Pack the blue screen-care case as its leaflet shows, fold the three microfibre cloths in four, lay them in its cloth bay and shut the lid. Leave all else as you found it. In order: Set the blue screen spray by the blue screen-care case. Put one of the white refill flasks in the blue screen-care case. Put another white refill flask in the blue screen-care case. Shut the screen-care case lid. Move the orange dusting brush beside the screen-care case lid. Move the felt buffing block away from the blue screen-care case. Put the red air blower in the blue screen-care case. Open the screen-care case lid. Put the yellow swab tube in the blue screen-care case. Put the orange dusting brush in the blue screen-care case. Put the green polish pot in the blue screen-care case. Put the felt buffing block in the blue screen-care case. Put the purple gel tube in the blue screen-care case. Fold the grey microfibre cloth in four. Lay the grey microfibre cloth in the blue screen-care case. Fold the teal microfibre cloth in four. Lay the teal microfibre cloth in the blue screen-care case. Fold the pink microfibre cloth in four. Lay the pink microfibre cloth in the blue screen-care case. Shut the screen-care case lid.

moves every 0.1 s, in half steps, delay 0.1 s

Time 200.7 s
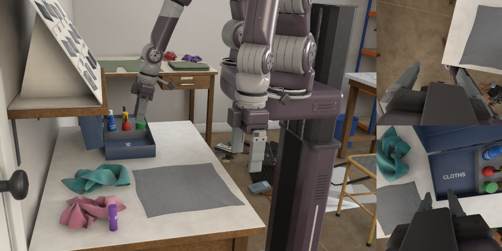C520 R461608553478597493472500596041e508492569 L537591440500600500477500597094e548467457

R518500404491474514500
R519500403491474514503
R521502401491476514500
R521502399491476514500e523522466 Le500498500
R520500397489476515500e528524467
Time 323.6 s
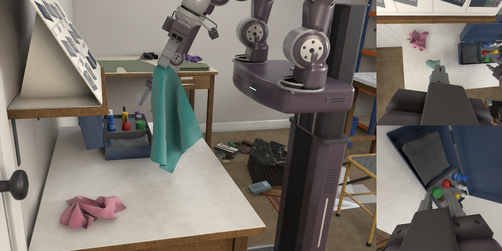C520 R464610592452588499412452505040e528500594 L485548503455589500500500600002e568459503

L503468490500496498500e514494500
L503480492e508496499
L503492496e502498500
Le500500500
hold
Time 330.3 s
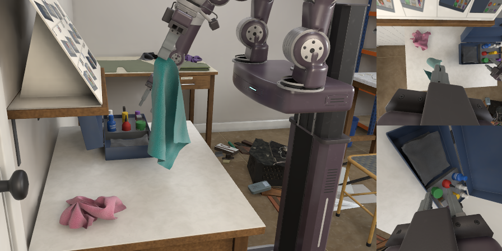C520 R464610592452588499412452505040e528500594 L485543501456590499498500600002e570457502

hold
hold
hold
hold
hold
R505496491496496497503e486486502 L504498499496510499500e500502500
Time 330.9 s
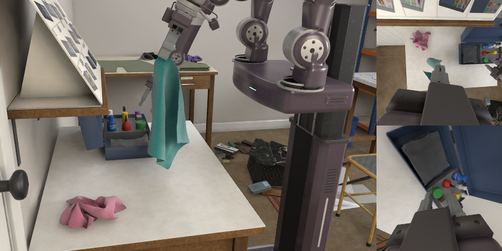C520 R464610592452588499412452505040e528500594 L485543501456590499498500600002e570457502

R509494479490490497504e461470503 L504500499494518501500e502504500
R512492473486488496500 L504500497492522503500
R512492471485488494500 L504502497490526503500
R512492469485488494500 L506502497490526503500
R512492469485486494503 L506502497490526503500
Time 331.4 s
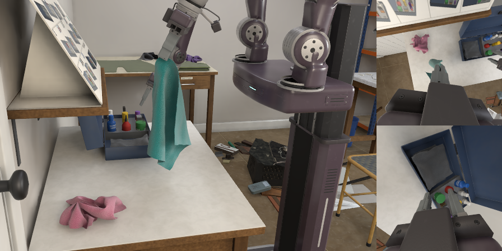C520 R466608587456589486410456502044e520494594 L485544501455589501516507598002e571458502

R514490472485486494500 L506500497490526503500
R514490472485488494500 L506500497490528503500
R514490470485488494500 L507502495490528503500
R514490470485486494503 L507502495490526503500
R514490472485486494500 L506502497490526503500
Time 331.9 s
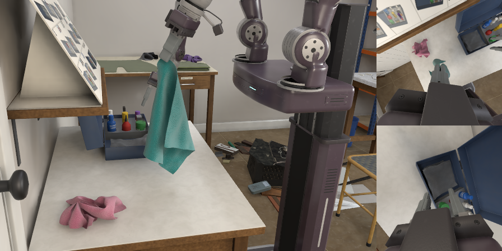C520 R469606579463588470408461497050e512489596 L487545500454588504539517590002e572458502

R514490474484488496500 L506500497490526503500
R514490474484488496500 L506500497490526503500
R514490472485488494504 L506502497490526503500
R512490471487488494500 L506502497490526503500
R514490472487486494500 L504500497492528503500
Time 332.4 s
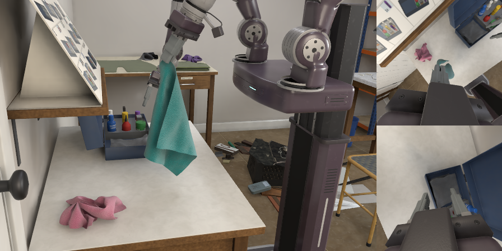C520 R472604571472585454407465492054e508488597 L488545499453588507559526576002e573458501

R514488472484486496500 L506502497492528503500
R514488472484488496503 L506502497490526503500
R514488472485488494500 L506500497490526503500
R514488472485488494500 L506500497490526503500
R514488474485488494500 L506502497490526503500
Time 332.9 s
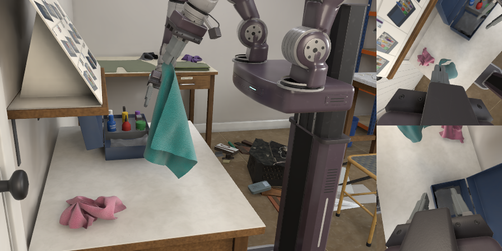C520 R475601564482579441406468485057e505489598 L488546498453587511575533557002e574459501

R514488474485488494503 L506502497490526503500
R516488474485486494500 L508502497490528503500
R514488472484486496500 L508500497489528505500
R511490479488490496500 L506500497492520503500
R507494491
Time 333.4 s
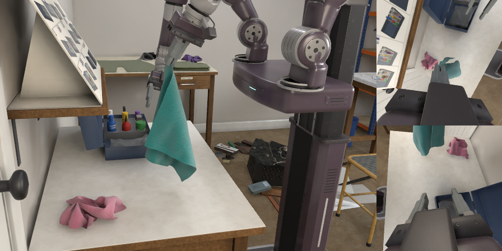C520 R478599557494571430407470479060e502491597 L490547497453587514585540534002e574460501

hold
hold
hold
hold
hold
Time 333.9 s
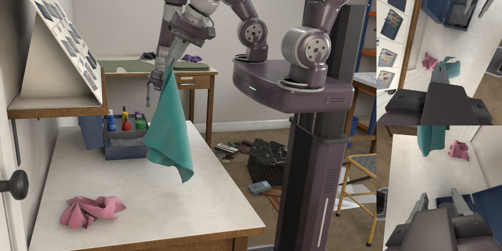C520 R479598556495570429407471478060e501491597 L490547497454587514586540532002e574460501

hold
hold
L504496501
hold
hold
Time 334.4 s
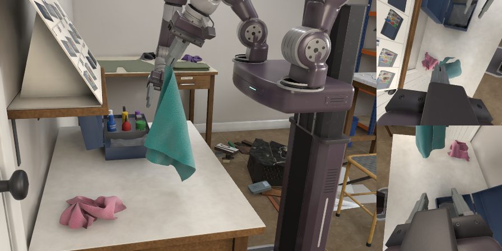C520 R479598556495570429407471478060e501491597 L490547497454587514586540532002e574460501

hold
hold
hold
hold
hold
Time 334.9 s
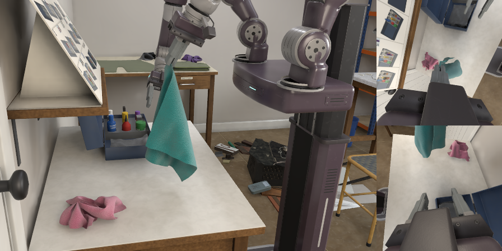C520 R479598556495570429407471478060e501491597 L490547497454587514586540532002e574460501

hold
hold
hold
hold
hold
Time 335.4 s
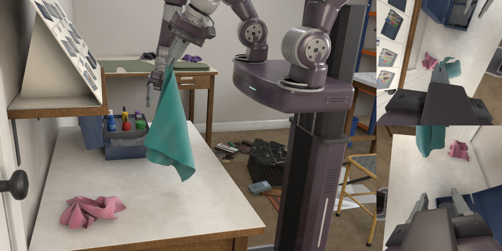C520 R479598556495570429407471478060e501491597 L490547497454587514586540532002e574460501

hold
hold
hold
hold
hold
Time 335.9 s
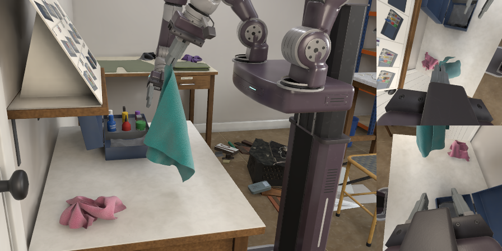C520 R479598556495570429407471478060e501491597 L490547497454587514586540532002e574460501

hold
hold
hold
hold
hold
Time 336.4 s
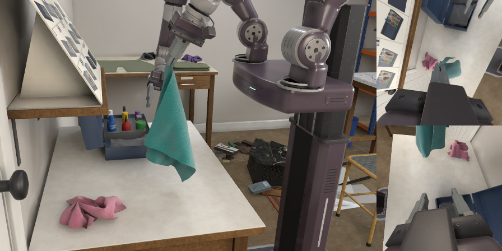C520 R479598556495570429407471478060e501491597 L490547497454587514586540532002e574460501

hold
hold
hold
R510502473493510495500
R517504446483522492496
R523506434479526489500
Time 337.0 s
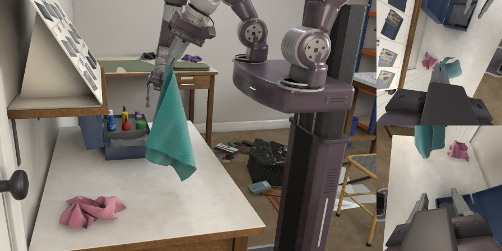C520 R479598554494569428406472481060e501492596 L490547497454587514586540532002e574460501

R523506434479526489496
R523506434481526487500
R523506434480526487500
R523506436479524489500
R523506436479524489496
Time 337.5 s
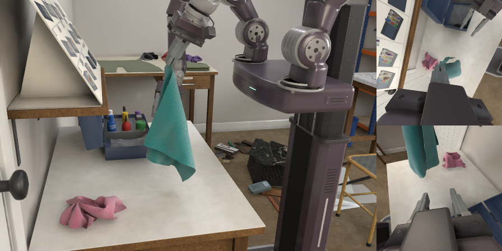C520 R484601537483557419402481508054e500499585 L490547497454587514586540532002e574460501

R523506436479526489500
R524508439479526489500
R524506439479526489500
R522506442481524489500 L502498500
R515502464489514492500
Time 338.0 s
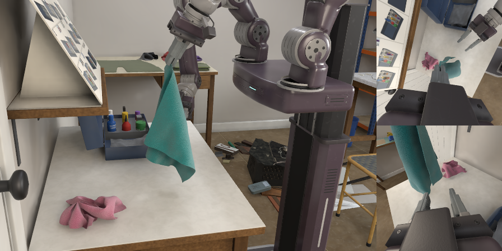C520 R490603519467543416406497535050e505510564 L490547497454587514586540532002e574460501

R508500487494506497497
R502498500498502500497
hold
hold
hold
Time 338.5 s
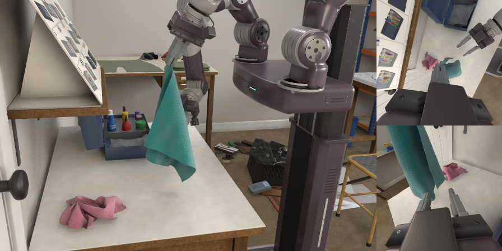C520 R491603516464541416408500539047e506511562 L490547497454587514586540532002e574460501

hold
hold
hold
hold
hold
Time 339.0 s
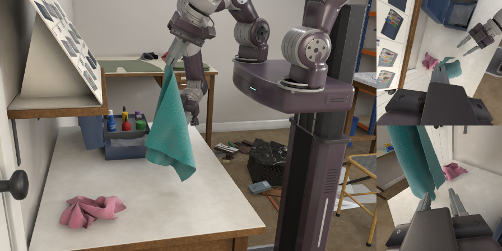C520 R491603515464541416408500539047e506511562 L490547497454587514586540532002e574460501

hold
hold
hold
hold
hold
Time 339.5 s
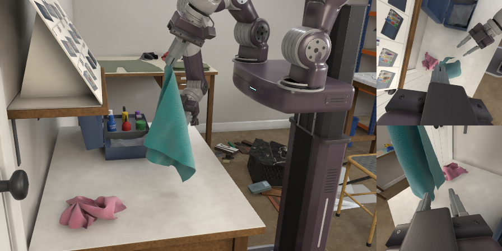C520 R491603515464541416408500539047e506511562 L490547497454587514586540532002e574460501

hold
hold
hold
hold
hold
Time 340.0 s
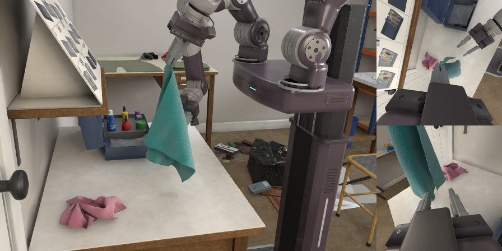C520 R491603516464541416408500539047e506511562 L490547497454587514586540532002e574460501

hold
hold
hold
hold
hold
R494508481
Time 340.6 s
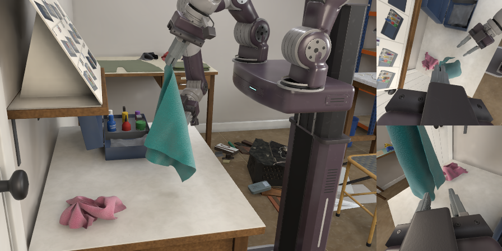C520 R491603516464541416408500539047e506511562 L490547497454587514586540532002e574460501

R485516462500500500497
R482520453
R484518455
R485518460
R486514466500500500496
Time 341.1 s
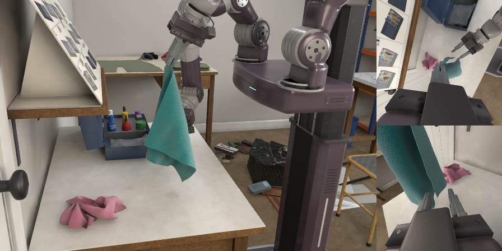C520 R487608505465541416408500539044e508515556 L490547497454587514586540532002e574460501

R490512472
R493508479
R497504490
R500500498
hold
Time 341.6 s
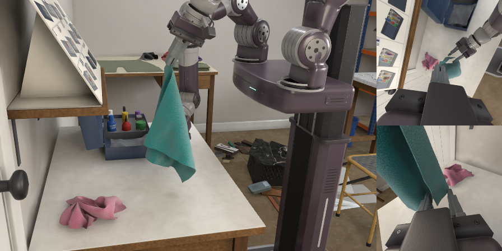C520 R484611499465541416408500539040e508518552 L490547497454587514586540532002e574460501

hold
hold
hold
R500498502
hold
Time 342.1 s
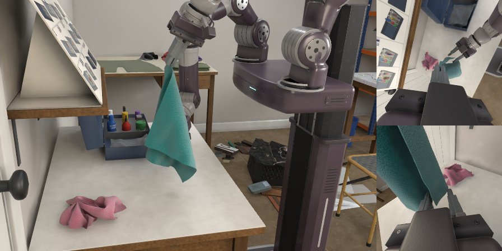C520 R484611499465541416408500539040e508518552 L490547497454587514586540532002e574460501

hold
hold
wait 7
R502498502500500500460
hold
hold
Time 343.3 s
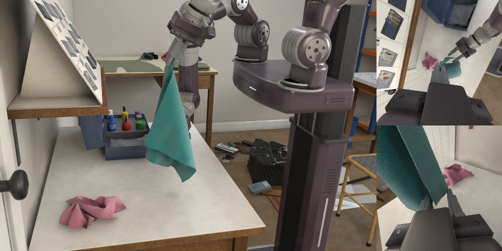C520 R484611500465541416408500539022e508518552 L490547497454587514586540532002e574460501

hold
hold
hold
hold
hold
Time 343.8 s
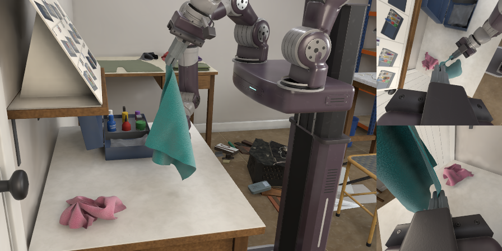C520 R484611500465541416408500539005e508518552 L490547497454587514586540532002e574460501

hold
hold
hold
hold
hold
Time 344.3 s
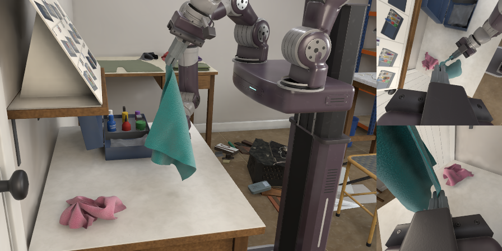C520 R484611500465541416408500539005e508518552 L490547497454587514586540532002e574460501

hold
hold
hold
hold
hold
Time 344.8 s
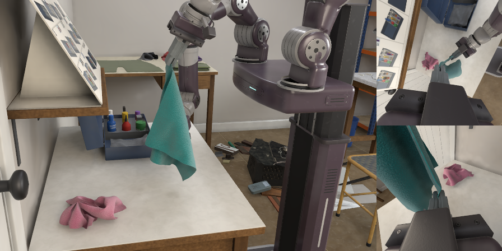C520 R484611500465541416408500539005e508518552 L490547497454587514586540532002e574460501

hold
hold
hold
hold
hold
